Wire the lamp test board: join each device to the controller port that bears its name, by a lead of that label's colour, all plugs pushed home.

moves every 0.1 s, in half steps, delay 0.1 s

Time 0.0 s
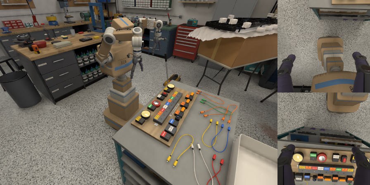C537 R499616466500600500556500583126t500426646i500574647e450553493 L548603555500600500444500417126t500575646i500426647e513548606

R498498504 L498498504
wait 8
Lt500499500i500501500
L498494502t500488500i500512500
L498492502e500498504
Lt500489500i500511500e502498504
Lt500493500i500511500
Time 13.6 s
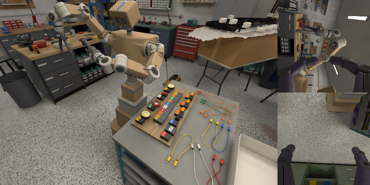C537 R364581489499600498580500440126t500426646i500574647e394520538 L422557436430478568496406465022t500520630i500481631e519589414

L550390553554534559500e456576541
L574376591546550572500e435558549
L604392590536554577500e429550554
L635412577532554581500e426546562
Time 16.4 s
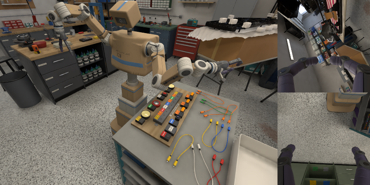C537 R364581488499600498580500440126t500426646i500574647e394520537 L635573403597509523481585549022t500520630i500481631e536604415

L544548542523486548500e518410480
L536554535523490550500e523412488
L525556526523496550500e525416491
L516556516519502548500e526424499
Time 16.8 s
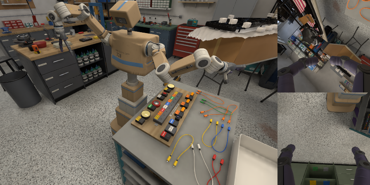C537 R364581488499600498580500440126t500426646i500574647e394520537 L644584411586536536449563558022t500520630i500481631e540585411

L509556511517506547500e526430503
L502554504515508545500e529436505
L496552496512510541500e531446509
L493548493508514539500e531450511
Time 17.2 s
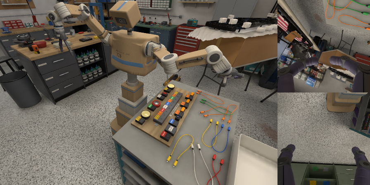C537 R364581488499600498580500440126t500426646i500574647e394520537 L645597412572557539435536567022t500520630i500481631e546570411

L489542489506516536500e527458511
L487536487505516534500e527458513
L484532484505516530500e527464513
L484526484503514528500e526468513
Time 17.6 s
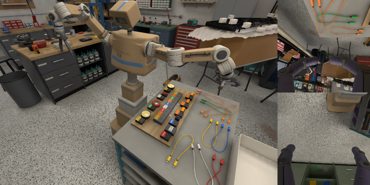C537 R364581488499600498580500440126t500426646i500574647e394520537 L642608409559573534437514576022t500520630i500481631e553559414

L484522484500514524500e526474513
L486518485500514520500e521480512
L487514487500512518500e519484510
L487510489500512516500e517486508
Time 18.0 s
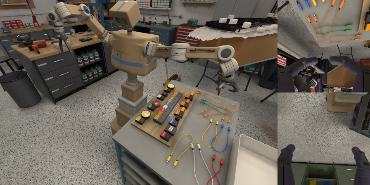C537 R364581488499600498580500440126t500426646i500574647e394520537 L639613405549582530443504582022t500520630i500481631e558555416

L489508489499510512500e513488507
L491506493499508510500
L494502497
L496500498498504504500
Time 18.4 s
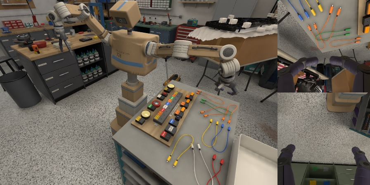C537 R364581488499600498580500440126t500426646i500574647e394520537 L637615402545585527448500585022t500520630i500481631e559553417

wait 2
L498496504
hold
L498496504
L497494506
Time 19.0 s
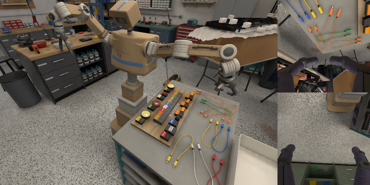C537 R364581488499600498580500440126t500426646i500574647e394520537 L637615402544586526449500586022t500520630i500481631e560553418

L495494507
hold
hold
hold
L496522498t500502500i500497500
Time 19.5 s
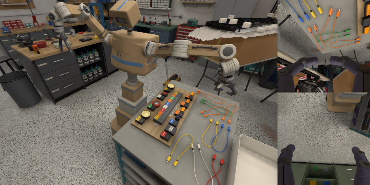C537 R364581488499600498580500440126t500426646i500574647e394520537 L636614402544586526449500586022t500520630i500481631e559553417

L489548491
L484570486500502500500i500498500
L482584480500504500500
L482592480500504500500
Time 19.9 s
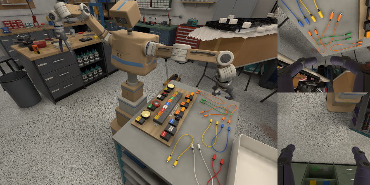C537 R364581488499600498580500440126t500426646i500574647e394520537 L634624400545586526449500586027t500522630i500479631e558558415

L480596480500504500500
L480596480498506500500
L482594480498506500500
L484594482
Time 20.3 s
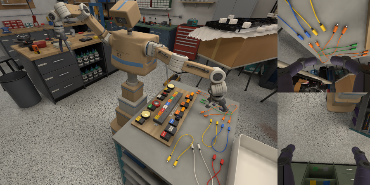C537 R364581488499600498580500440126t500426646i500574647e394520537 L630644395546585525452499588027t500522630i500479631e556571412

L484592486498502502500
L489574489498502502500e517540506
L493550495
L494524499
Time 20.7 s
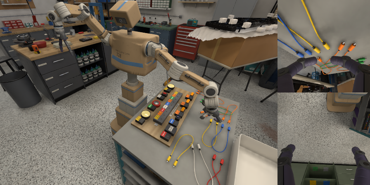C537 R364581488499600498580500440126t500426646i500574647e394520537 L628663391546586525454499589027t500522630i500479631e559582413

hold
L498496502
hold
L503496506
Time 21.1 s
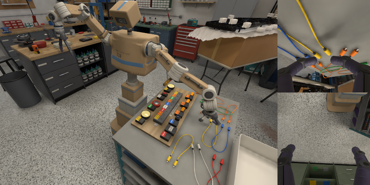C537 R364581488499600498580500440126t500426646i500574647e394520537 L627667390545586524454500589027t500522630i500479631e559584413

L520496518500500498500
L536494533
L542494538500500498500
L536496535
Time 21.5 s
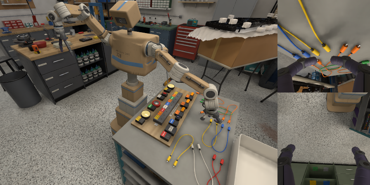C537 R364581488499600498580500440126t500426646i500574647e394520537 L632666394546585524454500589027t500522630i500479631e560585414

L522496522
hold
hold
L498496504
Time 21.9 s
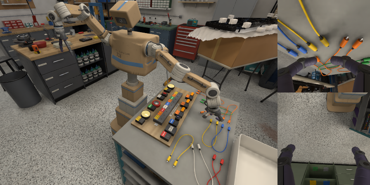C537 R364581488499600498580500440126t500426646i500574647e394520537 L636666397547585524454500589027t500522630i500479631e563585415

hold
L498500504
L498518502500498498500
L498538502
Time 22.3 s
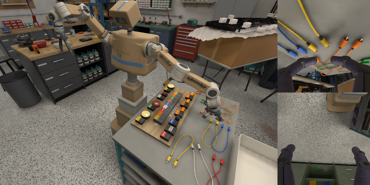C537 R364581488499600498580500440126t500426646i500574647e394520537 L636667398547585524454500589027t500522630i500479631e563586415

L498544504
L498542504500502500500
L500536504
L498528504
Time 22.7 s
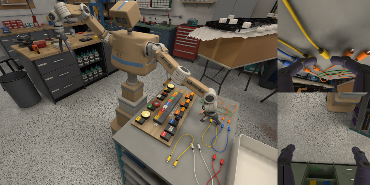C537 R364581488499600498580500440126t500426646i500574647e394520537 L636677398547584525454500589027t500522630i500479631e565592416

L498516502
hold
hold
Lt500501501
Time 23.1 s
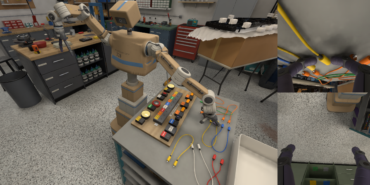C537 R364581489499600498580500440126t500426646i500574647e394520537 L636679398548584525454500589027t500522629i500479630e567594418

Lt500495501i500504501
hold
Li500504501
Lt500498501i500504501
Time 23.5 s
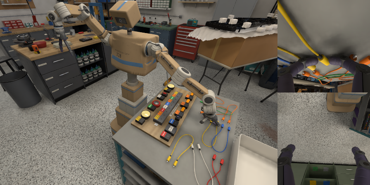C537 R364582489499600498580500440126t500426646i500574647e394520537 L636679398548584525454500589020t500518629i500482630e567594418

L498502504i500504501
Lt500498501i500504501
Lt500498501i500504501
Lt500500501i500499501
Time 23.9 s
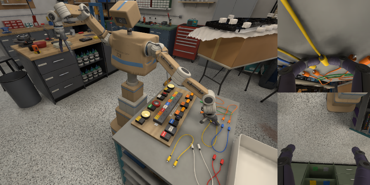C537 R364581489499600498580500440126t500426646i500574647e394520537 L636679398547584525454500589014t500516629i500486630e567594418

Lt500495497i500510495
Lt500487492i500521486
L498498502t500482488i500528479
L498478502i500524482
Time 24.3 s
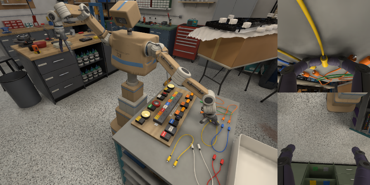C537 R364581489499600498580500440126t500426646i500574647e394520537 L636680398547585525454500589009t500514628i500490628e567595418

L500456504t500481488i500526482
L500442504t500484490i500522486
L498444504t500487493i500518490
L499462506t500491495i500513494
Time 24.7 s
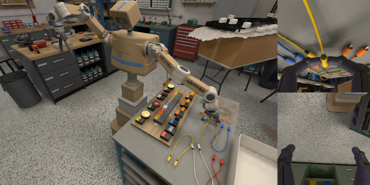C537 R364581488499600498580500440126t500426646i500574647e394520537 L636672398547585524454500589008t500514629i500489629e564590416

Lt500492495i500512494
hold
hold
hold
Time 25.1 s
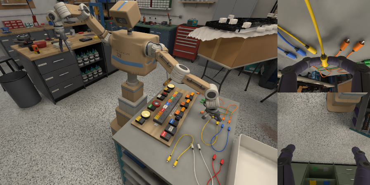C537 R364581488499600498580500440126t500426646i500574647e394520537 L636669398547585524454500589008t500514629i500489629e563588415

hold
L496468502
L494440501498496498500e481460490
L490418501487482493500e467444487
L484412502474468487500t500489493i500515491e450440485
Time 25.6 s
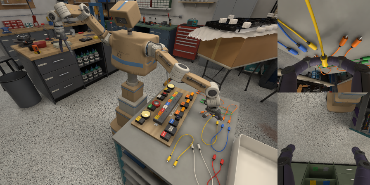C537 R364581488498600498580500440126t500426646i500574647e394520537 L636663398547585524453501588008t500514629i500489629e561584414

L482414500468458481500t500487492i500518489e446442485
L480420500466454481500t500485490i500521486
L482428500466456483500t500484488i500523484
L482430500464456484500t500482487i500526481
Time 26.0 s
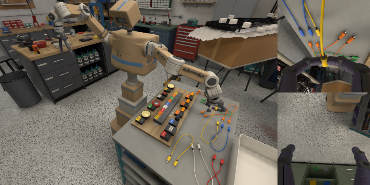C537 R364582488499600498580500439126t500426646i500574647e393520537 L632647397551584520433524570008t500513629i500489629e550572411

L482432500464456484500t500481486i500527480
L482436500462456484500t500480485i500528479
L482438500462458486500
L482438500463458488500
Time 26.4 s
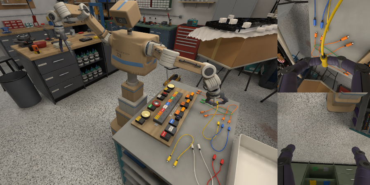C537 R364581488499600498580500440126t500426646i500574647e393520537 L629633396555582514420547537008t500513629i500489629e541562412

L482440500463458488500t500481486i500527481
L484440498461458488500t500484489i500523486e468450519
L484442498461458490500t500486491i500520488e472452521
L484440500459458490500t500484489i500523485
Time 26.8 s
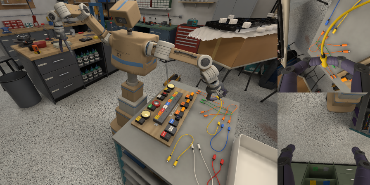C537 R364582488499600498580500440126t500426646i500574647e394520537 L625620395559580508420559492007t500513629i500489630e533549416

L484440502459460490500t500483487i500525482
L482440500459460492500t500481486i500527480
L482440500459460494500t500483488i500525483
L484438500457458494500t500486490i500521487
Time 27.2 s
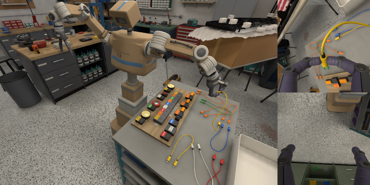C537 R364581488499600498580500440126t500426646i500574647e394520537 L622609394562578502430557457007t500513629i500489630e529543420

L484438500457460494500t500486491i500520488
L482434498455460495500t500488492i500517491
L480432500455460497500t500486490i500520488
L480430500455462497500t500484488i500523485
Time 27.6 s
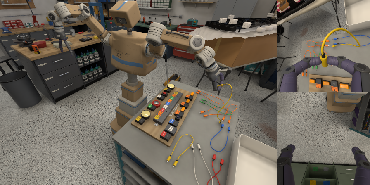C537 R364581488499600498580500440126t500426646i500574647e394520537 L618595393566575496452537420008t500513630i500489630e522533428

L480428498455462497500t500482487i500525482e478464538
L478424498458464498500t500484489i500523485
L480430498464470500500t500482487i500525483
L484442500472476501500t500483487
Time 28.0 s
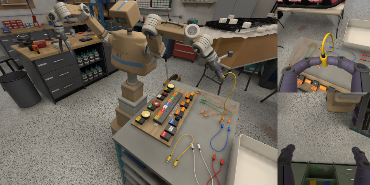C537 R364581488499600498580500440126t500426646i500574647e394520537 L614582392568573491474513404007t500513630i500489630e519527434

L492464501482486500500t500486490i500520488
Lt500490493i500515492
Li500514493
hold
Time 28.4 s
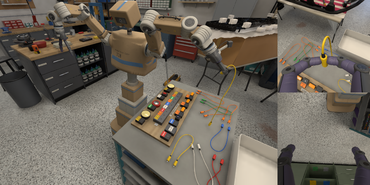C537 R364581489499600498580500440126t500426646i500574647e394520537 L612575392569571488484499401008t500513630i500489630e518524438

hold
hold
hold
hold
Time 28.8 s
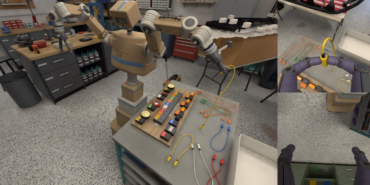C537 R364581488499600498580500440126t500426646i500574647e394520537 L612575392569571489484499401008t500513630i500489630e518524438

hold
hold
hold
B495497499
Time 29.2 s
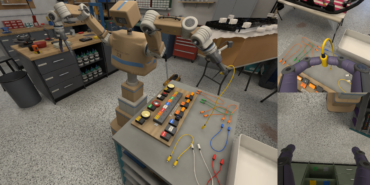C537 R364581488499600498580500440126t500426646i500574647e394520537 L612575392569571489484500401008t500513630i500489630e518524438

B485490497
B473481494
B463473491
B454468489
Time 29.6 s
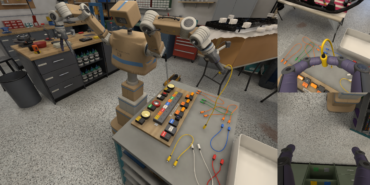C537 R364581495498600499579500439126t500426646i500574647e394520545 L612575396569571488483500401008t500513630i500489630e517524444

B449465488
L502500500 B449465488
B453467488
B459471490
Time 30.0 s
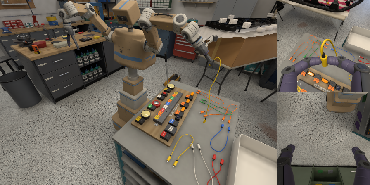C537 R364581525499600498577500436126t500426646i500574647e396520572 L608574418569571486480499402008t500513630i500489630e515524467

B469478492
B480486495
hold
hold
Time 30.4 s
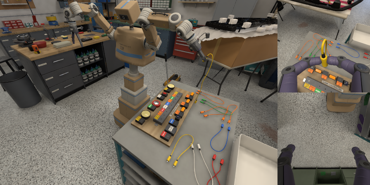C537 R364582545499600498576500434126t500426646i500574647e397521590 L605574432568571484478499403008t500513630i500489630e514525483

hold
hold
hold
hold
